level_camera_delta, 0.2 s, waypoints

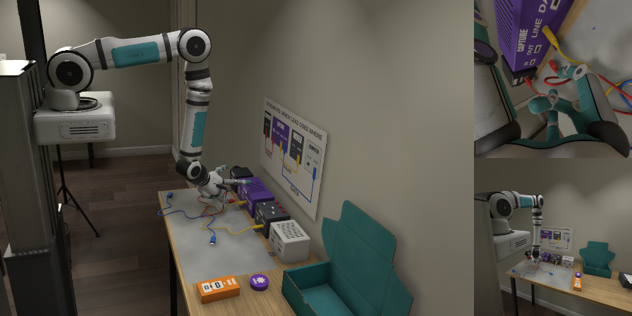R -26 685 1302, 47 69 55, -87 48 14, 97, tips 0 -124 124, 23 -7 147, -12 -17 93, -14 20 147, -111 -36 130. Base. Camera 745, 2 37 93, 100 -5 0

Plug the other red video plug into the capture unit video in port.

R504513503502502501499t500499500i499500500m500500500r500501499l499500499 B500500500
